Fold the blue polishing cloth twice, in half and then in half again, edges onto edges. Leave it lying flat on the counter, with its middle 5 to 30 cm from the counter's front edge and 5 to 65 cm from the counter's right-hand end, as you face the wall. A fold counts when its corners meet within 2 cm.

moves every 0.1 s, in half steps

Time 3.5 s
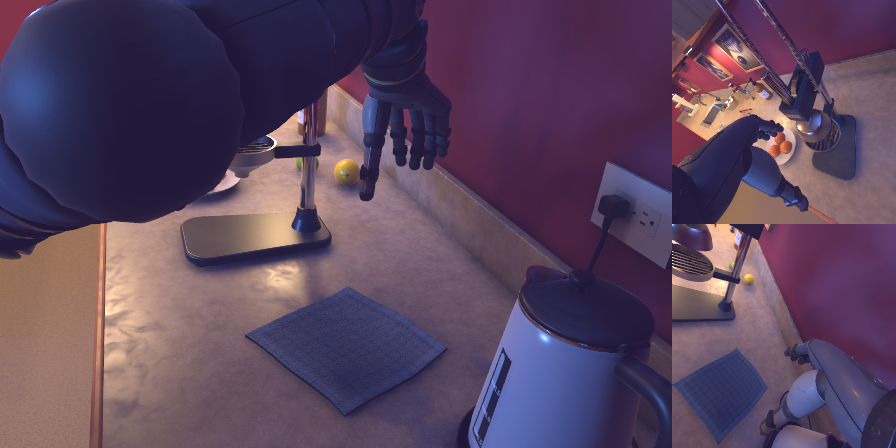C527 R518564407500600500545500589096t515488623i521606624m504606625r487607622l472604602e479520311 L444543472500600500455500411096t515512623i521394624m504394625r487393622l472396602e359511481

hold
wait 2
Re500492500 Le499494504
Re500486498 Le500490506
Re500482498 L498502500e500490506
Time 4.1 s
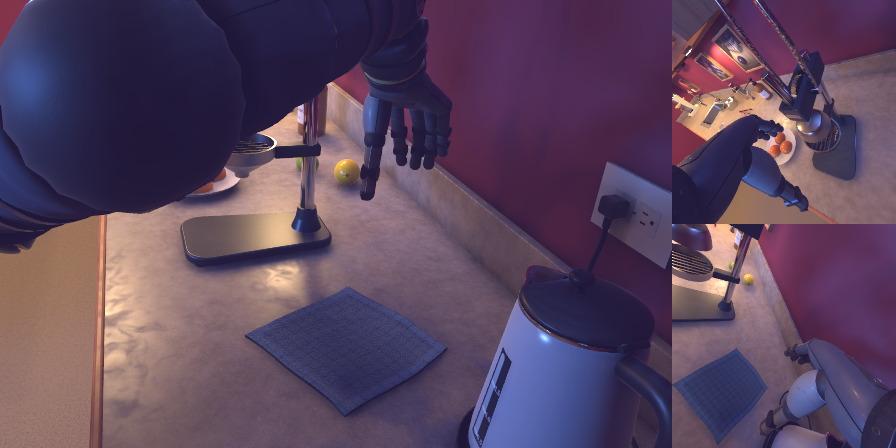C527 R518564407500600500545500589096t515488623i521606624m504606625r487607622l472604602e479519311 L444543472500600500455500411096t515512623i521394624m504394625r487393622l472396602e359510481

R498502500e500480500 Le499488506
R498502500e500476500 Le500486506
Re502474500 Le500484508
Re502470500 Le502482509
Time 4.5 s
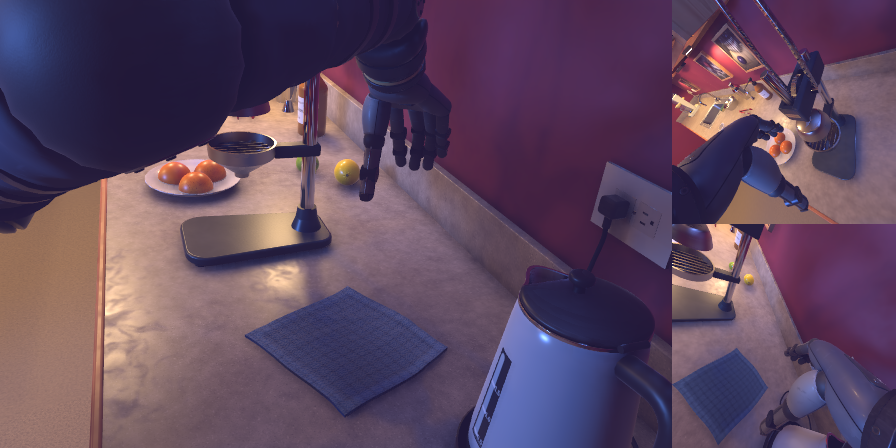C527 R518564407500600500545500589096t515488623i521606624m504606625r487607622l472604602e479514311 L444543472500600500455500411096t515512623i521394624m504394625r487393622l472396602e359507483

Re504466501 Le502478509
R500502500e504464501 Le502478509
Re505464503 L500502500e502478509
Re505462503 Le502478509
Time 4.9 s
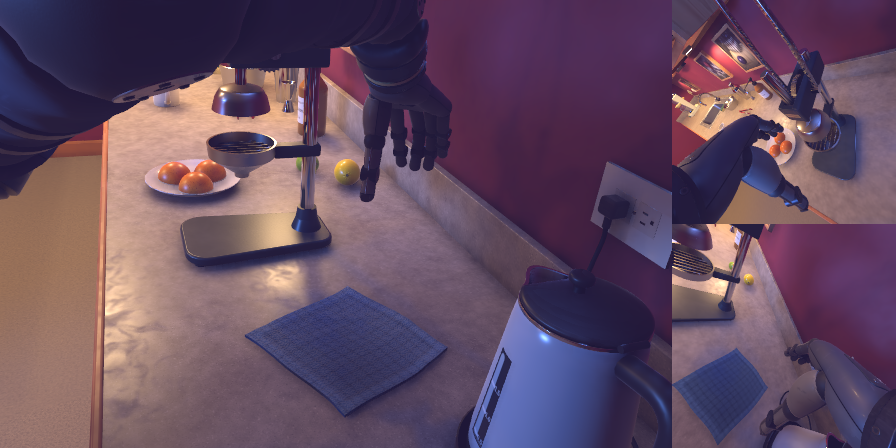C527 R518564407500600500545500589096t515488623i521606624m504606625r487607622l472604602e480506311 L444543472500600500455500411096t515512623i521394624m504394625r487393622l472396602e360502485

Re505460503 Le502476509
Re507460504 Le504478509
Re509460506 Le504476509
Re509458506 Le504476507
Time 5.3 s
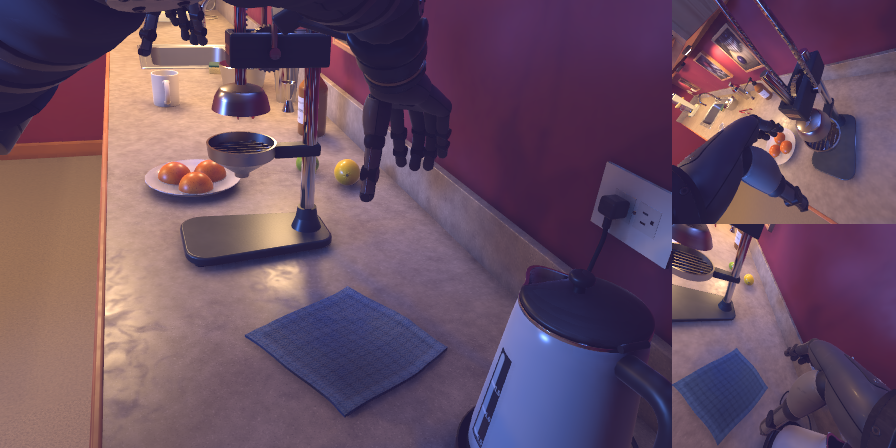C527 R518564407500600500545500589096t515488623i521606624m504606625r487607622l472604602e481498312 L444543472500600500455500411096t515512623i521394624m504394625r487393622l472396602e360497487

Re510460509 Le504476507
Re510460509 Le504476507
Re512462509 Le504476507
Re514462510 Le504476507
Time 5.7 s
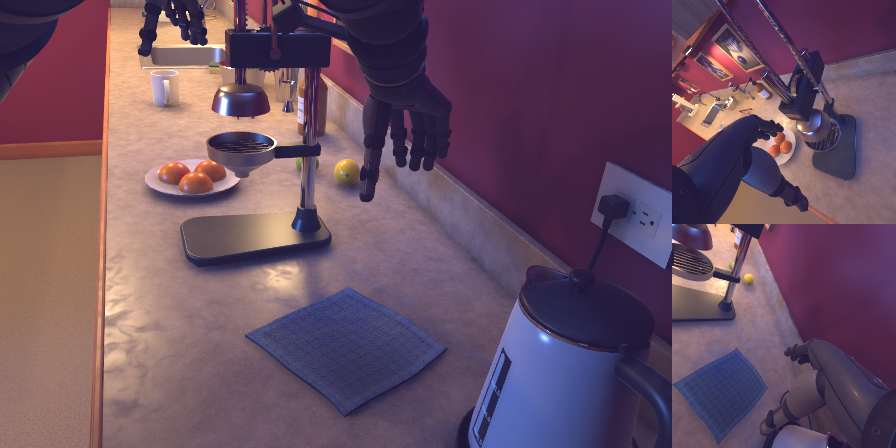C527 R518564407500600500545500589096t515488623i521606624m504606625r487607622l472604602e484489314 L444543472500600500455500411096t515512623i521394624m504394625r487393622l472396602e361491488

R500498500e514462510 Le505476505
Re514468510 Le505478505
Re512474509 L500498500e505482505
Re511478507 Le503484503
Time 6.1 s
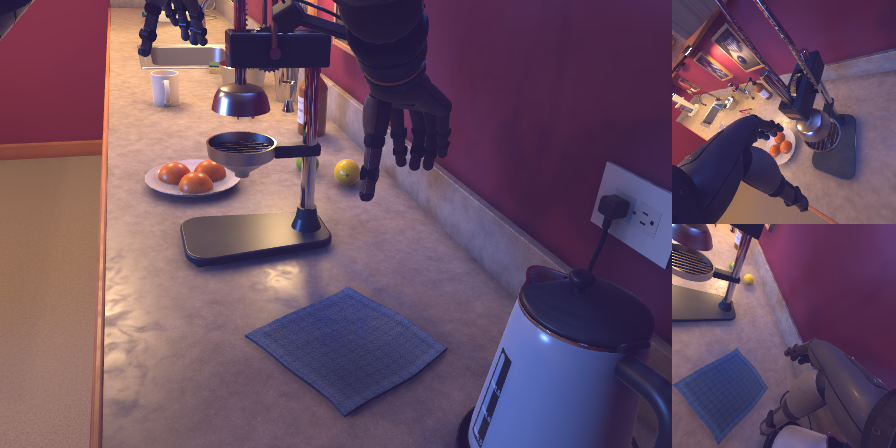C527 R518564407500600500545500589096t515488623i521606624m504606625r487607622l472604602e487482316 L444543472500600500455500411096t515512623i521394624m504394625r487393622l472396602e362487490

Re509482506 Le503486503
Re509486504 Le503488503
hold
Re505490503 Le501492502
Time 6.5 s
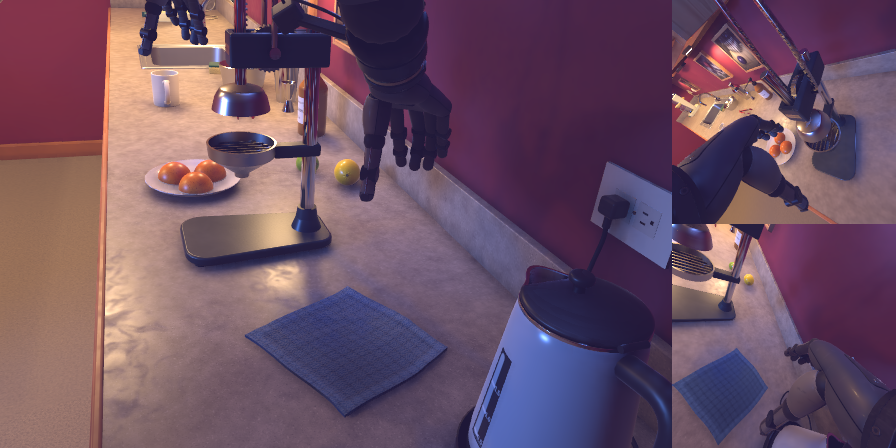C527 R518564407500600500545500589096t515488623i521606624m504606625r487607622l472604602e488479317 L444543472500600500455500411096t515512623i521394624m504394625r487393622l472396602e363484490

L498498500
hold
R498498501
hold
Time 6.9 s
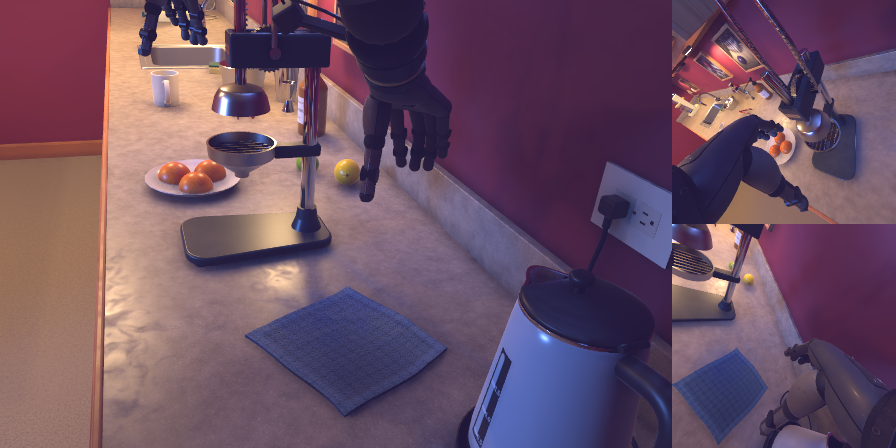C527 R518564407500600500545500589096t515488623i521606624m504606625r487607622l472604602e489478318 L444543472500600500455500411096t515512623i521394624m504394625r487393622l472396602e363484490

R500498500
hold
hold
R495530505500506500500t500505501i500495501m500495500r500495500l500497502
R487564511500512500500
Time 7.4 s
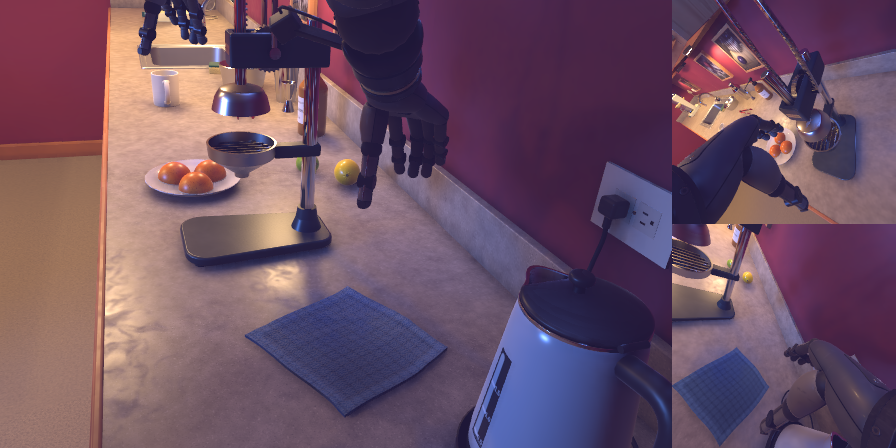C527 R517569408500600500548500588096t515490624i521603625m504604625r488604622l472603603e490480318 L444543472500600500455500411096t515512623i521394624m504394625r487393622l472396602e363484490

R484588517500516500500i500495501m500495500r500495500l500497502
R483600520500518498500t500504501m500499500r500497500l500497501
R482604522502520499500t500509502i500495501m500499500
R480602522502520499500t500501500i500499500m500498500
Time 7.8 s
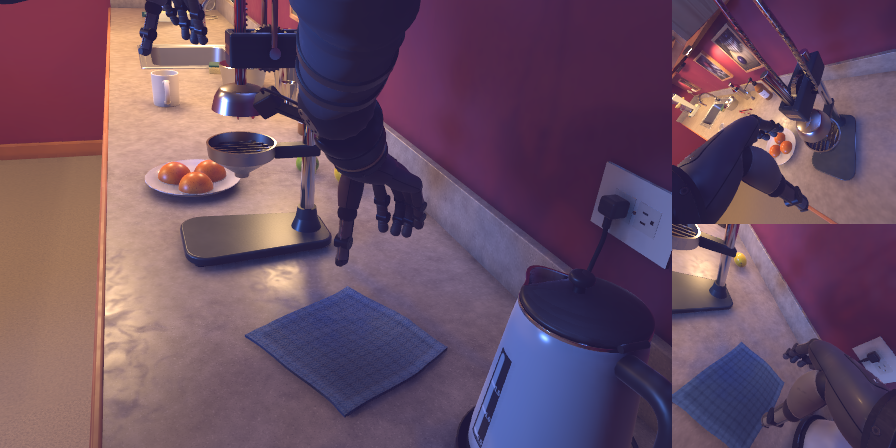C527 R514591412500600501560500580087t515497625i521598626m504601625r488600622l472599605e499496324 L444543472500600500455500411096t515512623i521394624m504394625r487393622l472396602e363484490

R481602520500518498500
R484604517500518498500
R489606512500518498500
R494600507500516498500
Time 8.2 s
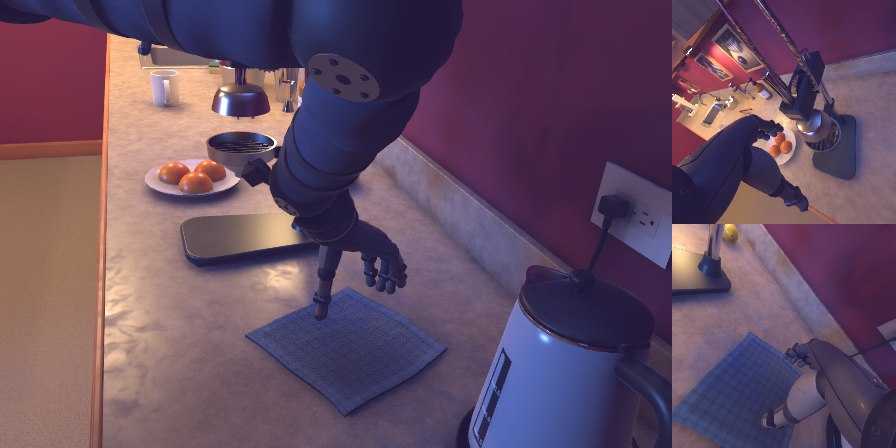C527 R511614415501600501570499572090t515494624i521599626m504599625r488600622l472599605e505512335 L444543472500600500455500411096t515512623i521394624m504394625r487393622l472396602e363483490

R498582501500510500500
R498558500502506500500
R498530500
R498508500500502498500
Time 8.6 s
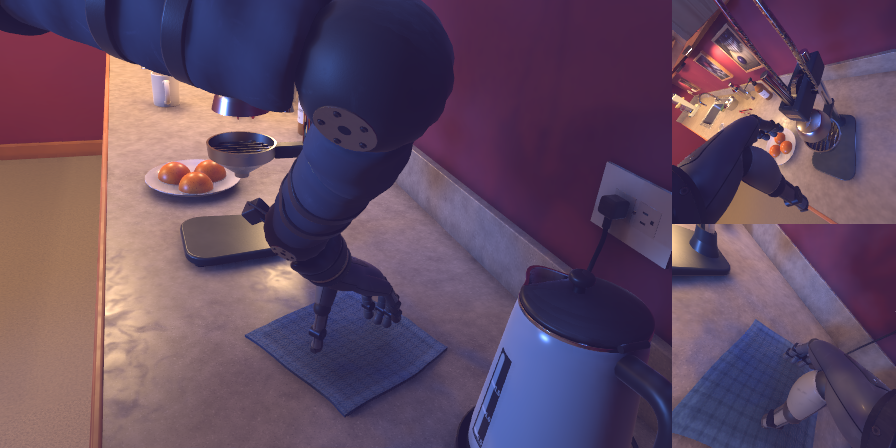C527 R510624416501600501573499569090t515494624i521599626m504599625r488600622l472599605e506521340 L444543472500600500455500411096t515512623i521394624m504394625r487393622l472396602e363483490

hold
hold
R500500500
R500504500
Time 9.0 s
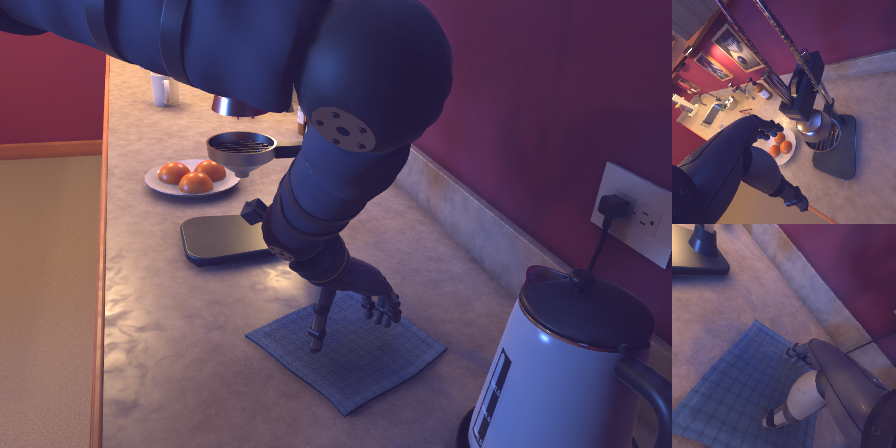C527 R510624416501600501573498568090t515494624i521599625m504599625r488600622l472599605e506522340 L444543472500600500455500411096t515512623i521394624m504394625r487393622l472396602e363484490

R500508500
R500510500
R500510500
R500510500
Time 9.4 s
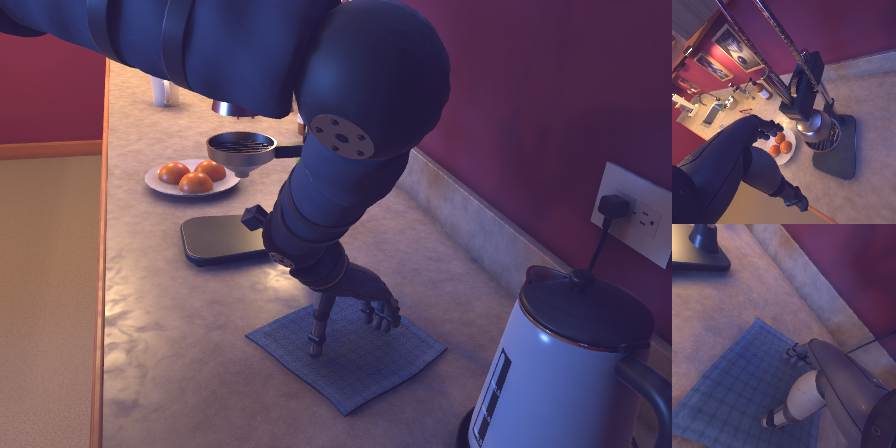C527 R510627416501600501573498568090t515494624i521599626m504599625r488600622l472599605e506523341 L444543472500600500455500411096t515512623i521394624m504394625r487393622l472396602e363483490

R500510500
R500510500
R500510500
R500500500
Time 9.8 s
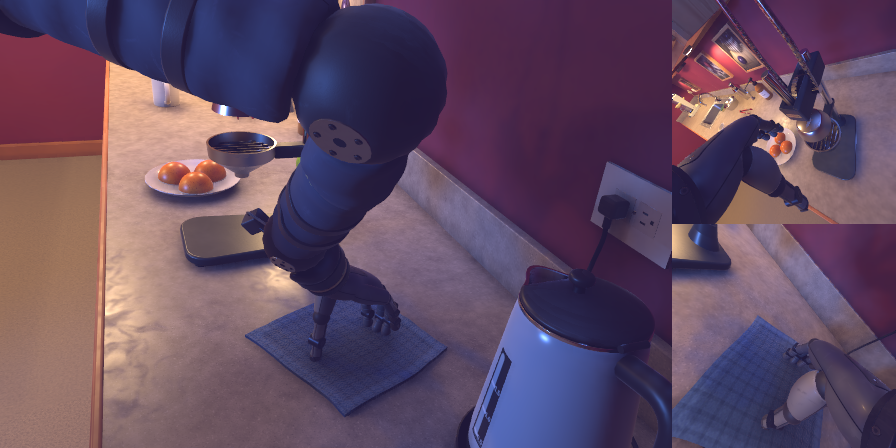C527 R510628416501600501573498568091t515494624i521599626m504599625r488600622l472599605e506524342 L444543472500600500455500411096t515512623i521394624m504394625r487393622l472396602e363483490

hold
hold
hold
hold
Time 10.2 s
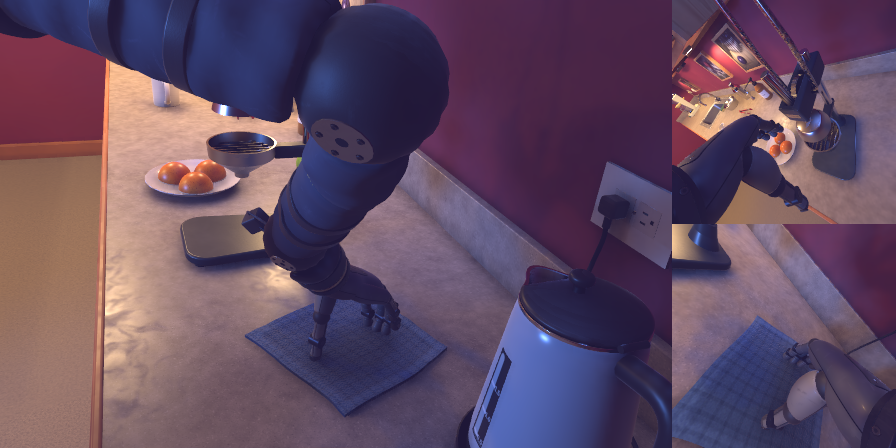C527 R510627416501600501573498568091t515493624i521599626m504599625r488600622l472599605e506524342 L444543472500600500455500411096t515512623i521394624m504394625r487393622l472396602e363484490

Rt500502501
hold
R500502498500502500500
R499504498
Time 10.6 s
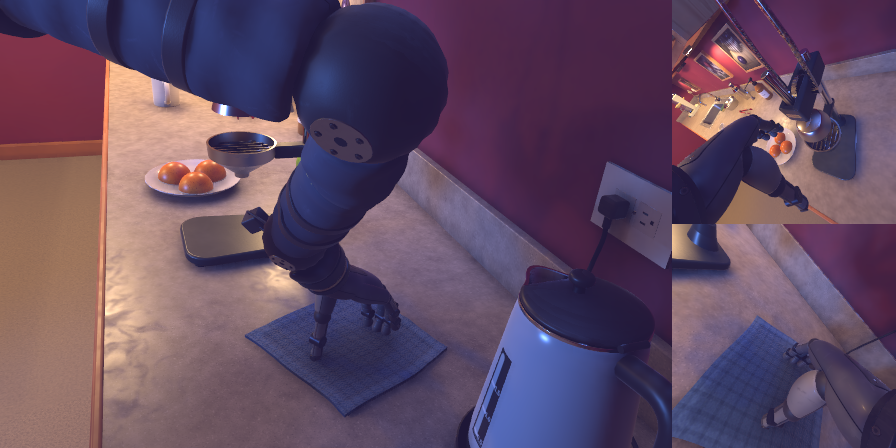C527 R510627416501600501573499568090t515494625i521599625m504599625r488600622l472599605e506524342 L444543472500600500455500411096t515512623i521394624m504394625r487393622l472396602e363483490

R490504498500510500500
R482504498500522500500
R474504498500528500500
R472504497500528500500t502500500
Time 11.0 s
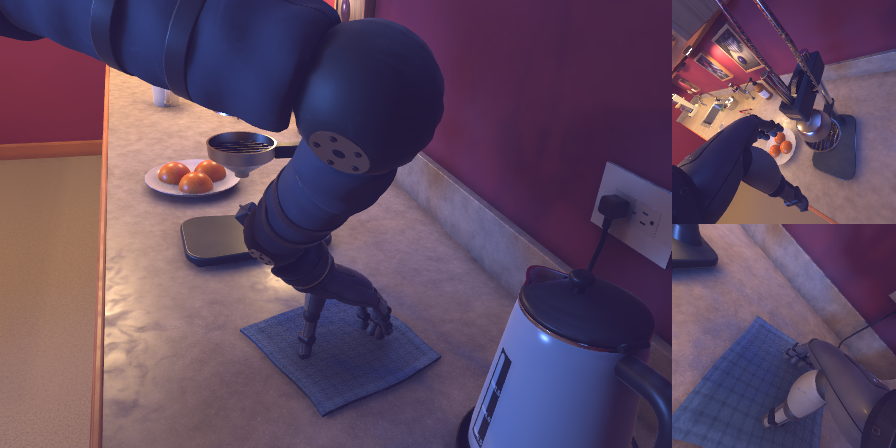C527 R507627415501600501583499556089t513495625i521599625m504599625r488600622l472599605e506526343 L444543472500600500455500411096t515512623i521394624m504394625r487393622l472396602e363483490

R472504497500530500500t503500500
R472504497500530500500
R472504497500528500500
R476504496500526498500
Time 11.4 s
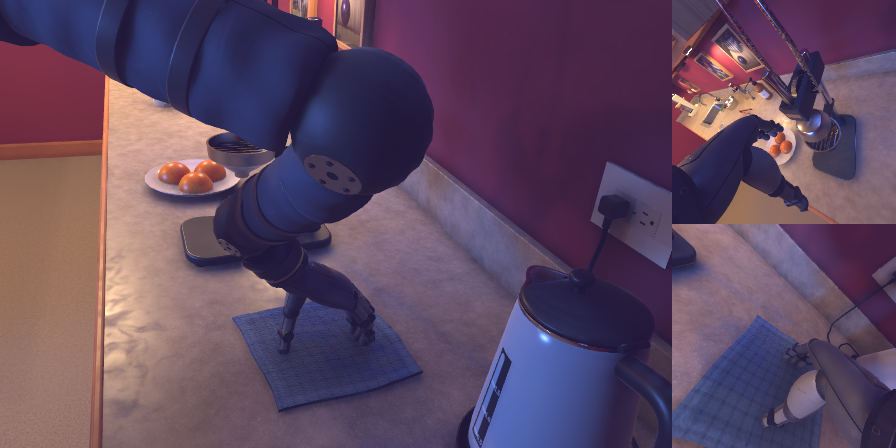C527 R501627414501600500593499537089t514495625i521599625m504599625r488600622l472599605e505531346 L444543472500600500455500411096t515512623i521394624m504394625r487393622l472396602e363483490

R484504498500518500500t503499500
R492504500
hold
hold
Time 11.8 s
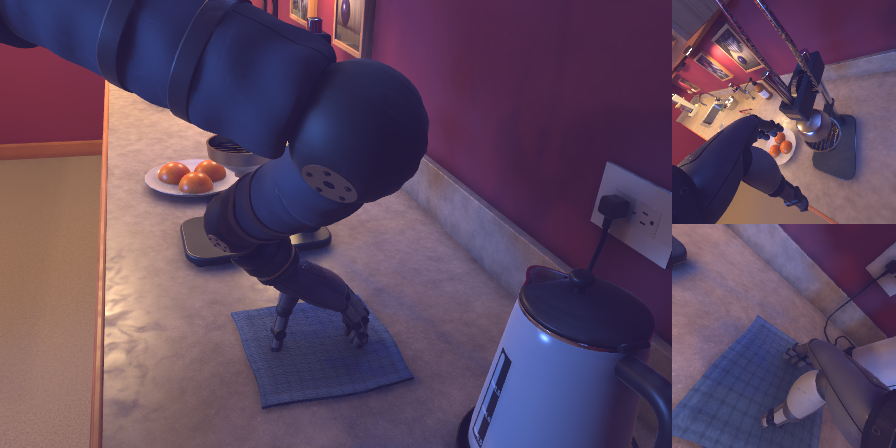C527 R500628414501600500595499532090t515494625i521599625m504600625r488600622l472599605e505533347 L444543472500600500455500411096t515512623i521394624m504394625r487393622l472396602e363483490

R504484501t501502499i500497500m500496500r500497500l500490504
R509468504t500511500i500488500m500488500r500488500l501483505
R527468509t499512500m500488500
R542480513t499512500i500489500m500488500r500488500l501491501
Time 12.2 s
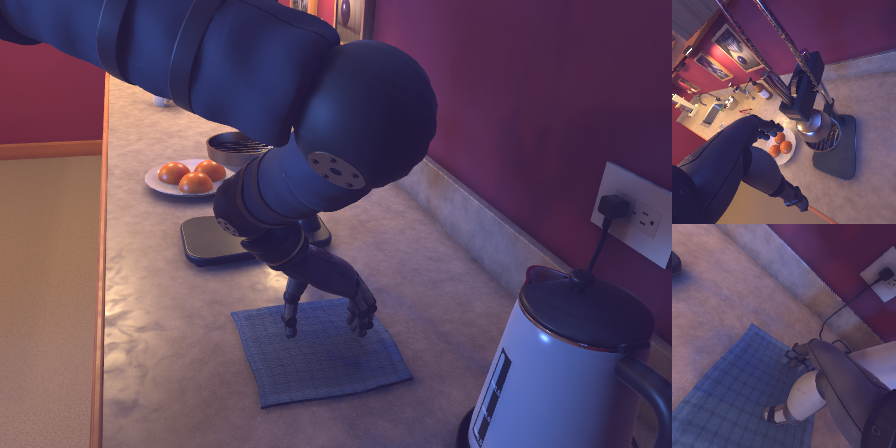C527 R504622415501600500595499532069t516504625i521588625m504588625r488589622l473583609e506530346 L444543472500600500455500411096t515512623i521394624m504394625r487393622l472396602e363484490

R551488517500502500500t499511500i500489500m500488500r500488500l500495500
R553492517t500511500i500488500m500488500r500488500l500496500
R554496515t500510500i500490500m500495500r500494500l500496500
R552502515t500503500m500495500r500495500l500497500
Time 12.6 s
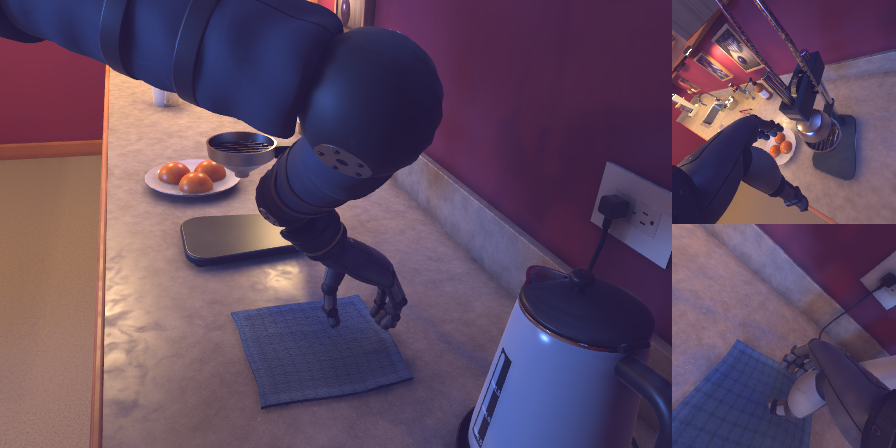C527 R516621419501600500595499531045t515517625i521575626m504577625r488578622l473578609e506528346 L444543472500600500455500411096t515512623i521394624m504394625r487393622l472396602e363483490

R544512513t500503500
R536516511t500504499i500496499
R521510507t501518496i500490498m500495499
Rt500503500i500499500m500499500
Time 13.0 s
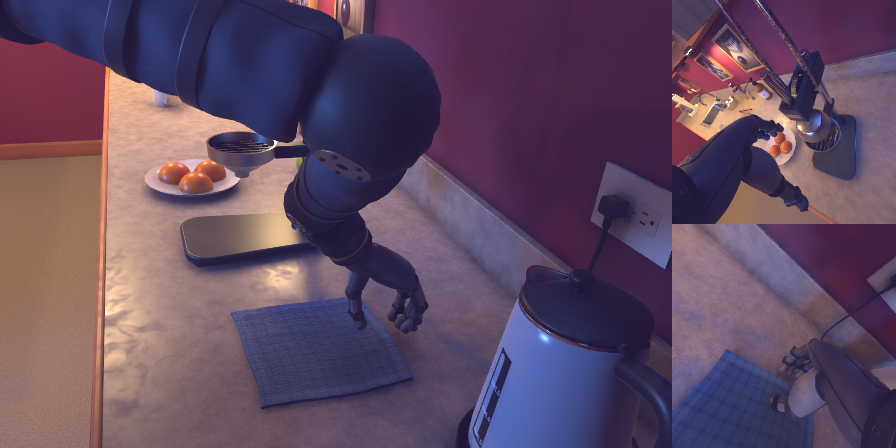C527 R522624421501600500595499531030t516526623i521568624m504573625r488575622l473577609e506529347 L444543472500600500455500411096t515512623i521394624m504394625r487393622l472396602e363483490

Rt500497501i500504501m500501500
R498500500
Rm500501500
hold
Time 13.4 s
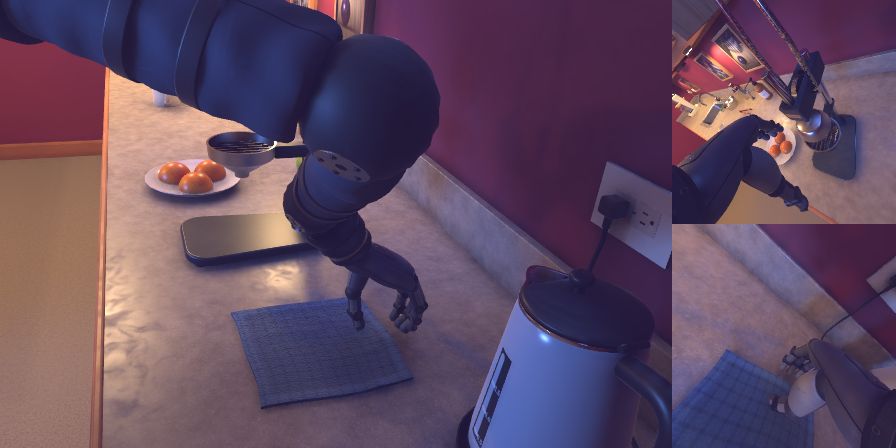C527 R522624421501600500595499531040t515520625i521574626m504574625r488575622l473577609e506529347 L444543472500600500455500411096t515512623i521394624m504394625r487393622l472396602e363483490

R500502500
R502506500500500502500
R502510500500498502500
R501510502
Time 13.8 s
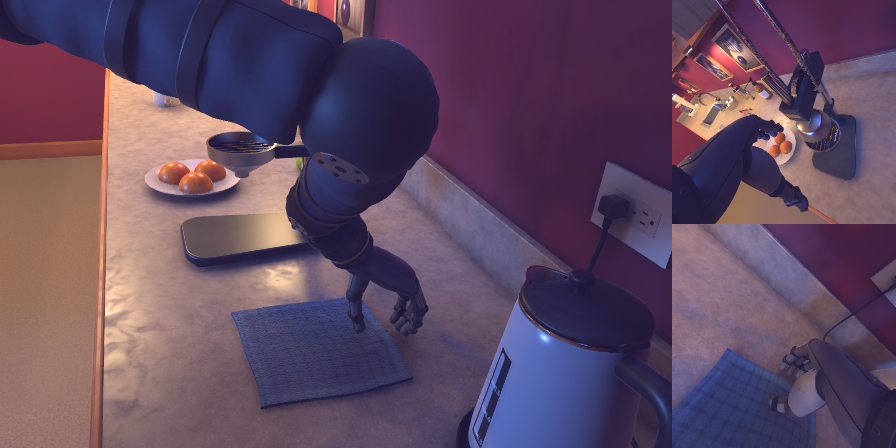C527 R522625421500600500595500532040t515519625i521574626m504574625r488575622l473577609e506530348 L444543472500600500455500411096t515512623i521394624m504394625r487393622l472396602e363483490

R500510500
R500510500
R500510500e502500509
R500510500
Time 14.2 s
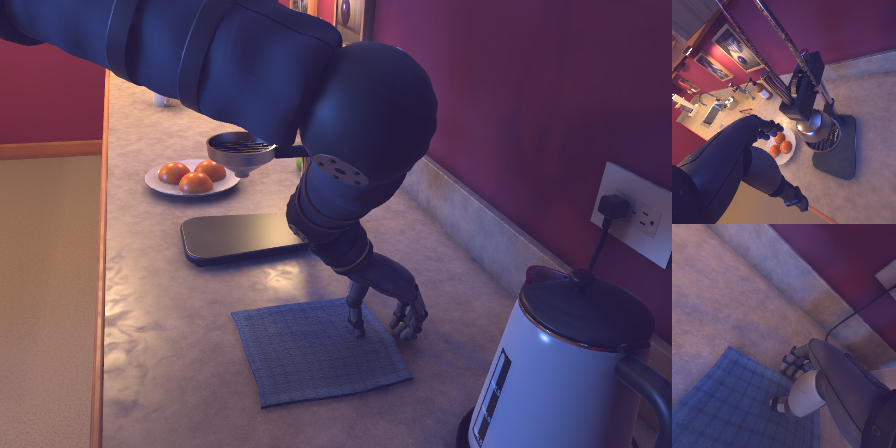C527 R522627421500600500595500532040t515519625i521574626m504574625r488575622l473577609e506530349 L444543472500600500455500411096t515512623i521394624m504394625r487393622l472396602e363483490

R500510500
R498512500
R500500500
hold
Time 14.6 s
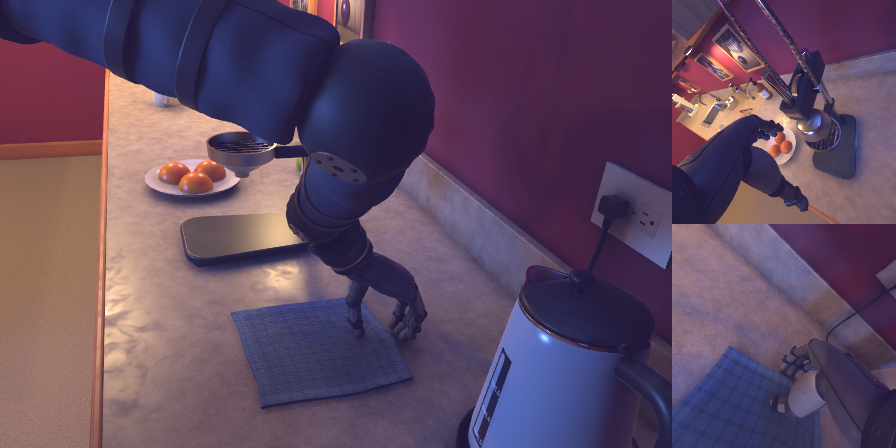C527 R522627421500600500595500532040t515520624i521574626m504574625r488575622l473577609e507530349 L444543472500600500455500411096t515512623i521394624m504394625r487393622l472396602e363483490

hold
hold
R499500498
hold
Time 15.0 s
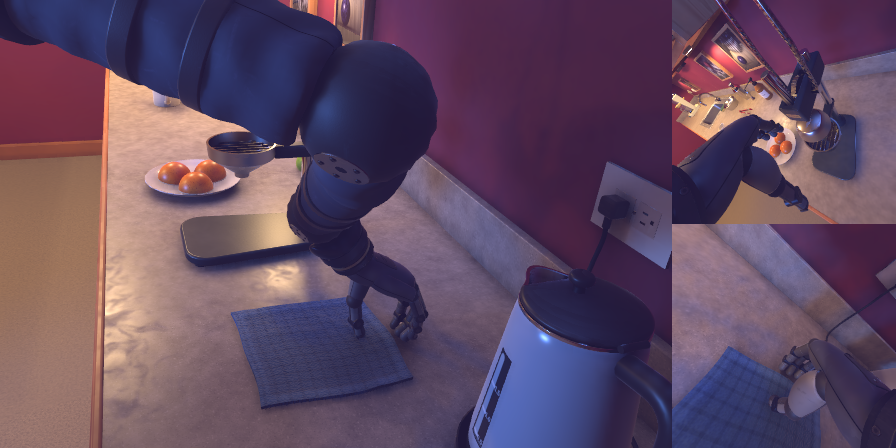C527 R522627421500600500595500532040t515519625i521574626m504574625r488575622l473577609e507530349 L444543472500600500455500411096t515512623i521394624m504394625r487393622l472396602e363483490

Rt500506500i500494500m500495500r500495500l500495500
hold
Rt500506500i500494500m500495500r500495500l500495500
Rt500505500i500494500m500495500r500495500l500495500
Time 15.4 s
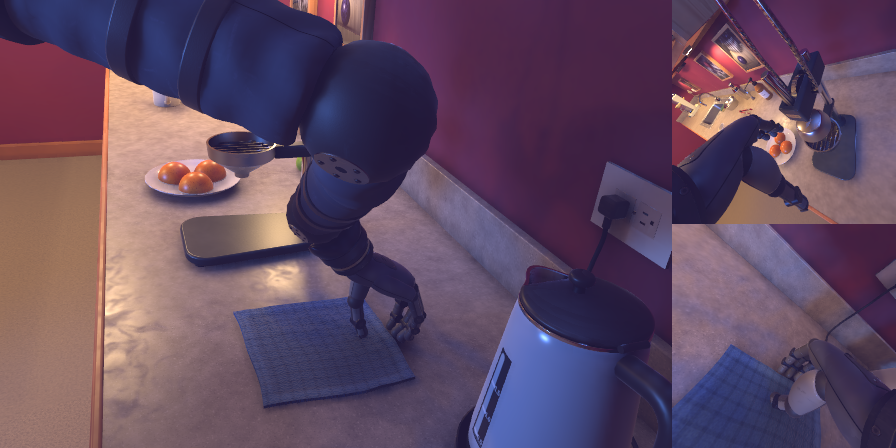C527 R522627421500600500595500532030t515524625i521568626m504569625r488570622l472572609e506530349 L444543472500600500455500411096t515512623i521394624m504394625r487393622l472396602e363483490

R500502500t500505500i500494500m500495500r500495500l500495500
R500504500t500505500i500493500m500495500r500495500l500495500
R500506500t500506500i500493500m500495500r500495500l500495500
Rt500506499i500493499m500495500r500495500l500495500
